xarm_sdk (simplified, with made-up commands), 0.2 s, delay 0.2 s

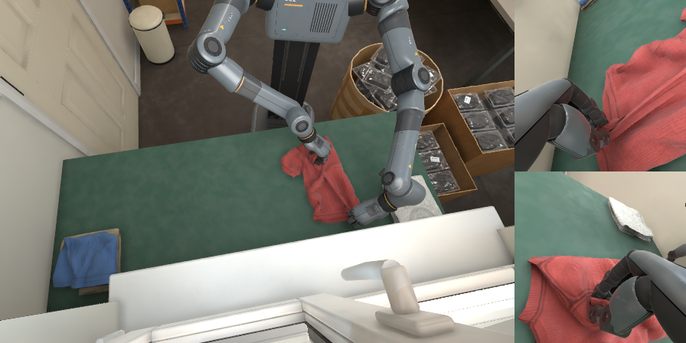R 478 96 33, 0 -1 -100, 37 93 -1, 3, tips 16 34 122, 24 52 124, 6 54 124, -13 57 122. L 712 232 33, 0 0 -100, -51 86 0, 0, tips 16 -40 122, 24 -55 125, 6 -55 124, -13 -57 122. Base. Camera 952 -111 974, -38 -2 -93, -8 100 1
right.set_servo_cartesian([478.1, 95.7, 33.3, -179.2, 0.1, 158.6])
right.set_gripper_position(23)
right.move_thumb(15.7, 34.3, 121.8)
right.move_index(24.0, 52.4, 124.5)
right.move_middle(5.6, 54.4, 124.3)
right.move_ring(-13.5, 57.2, 121.6)
left.set_servo_cartesian([711.6, 231.7, 33.2, -180.0, -0.3, -149.1])
left.set_gripper_position(0)
left.move_thumb(16.0, -39.8, 122.4)
left.move_index(24.2, -55.3, 125.4)
left.move_middle(5.6, -55.1, 124.1)
left.move_ring(-13.4, -56.6, 122.0)
base.move(0.0, 0.0, 0.0)

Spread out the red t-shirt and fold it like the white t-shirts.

right.set_servo_cartesian([475.5, 88.3, 34.1, -179.2, 0.1, 158.5])
right.set_gripper_position(369)
right.move_thumb(17.1, 18.1, 123.7)
right.move_index(26.1, 75.6, 124.8)
right.move_middle(5.6, 76.4, 124.0)
right.move_ring(-15.1, 75.8, 121.1)
left.set_servo_cartesian([715.1, 225.4, 34.2, -180.0, -0.3, -149.1])
left.set_gripper_position(333)
left.move_thumb(17.1, -20.0, 123.5)
left.move_index(26.2, -73.8, 124.9)
left.move_middle(5.6, -73.8, 124.8)
left.move_ring(-15.4, -73.4, 120.7)
